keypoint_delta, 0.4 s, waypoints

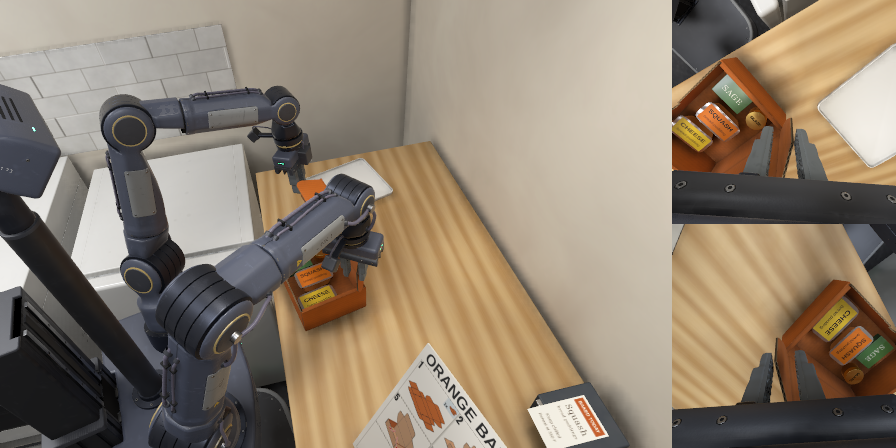R -6 735 574, 2 100 7, -93 -1 36, 23. L -139 737 861, 6 100 -4, 34 1 94, 23. Base. Camera 933, -4 72 70, 100 6 0

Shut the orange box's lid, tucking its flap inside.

R519500475552500514436498493 L494499531545501531454499456 B500500500
